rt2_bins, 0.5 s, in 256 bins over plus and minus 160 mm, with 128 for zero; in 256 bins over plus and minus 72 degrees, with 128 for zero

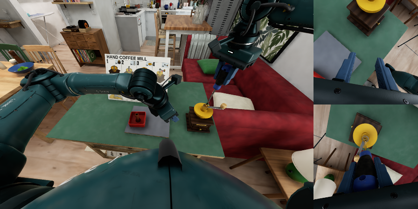R 464 -208 1167, 7 -7 -99, 82 57 1, 32. L 363 -35 1055, 23 -45 -86, -89 -46 0, 40. Base. Head 5 48. Camera 108 7 1395, 67 6 -74, 9 -100 0

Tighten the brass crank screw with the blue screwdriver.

0 129 130 128 125 127 234 255 128 128 128 128 128 128 163 128 128 128 128 128
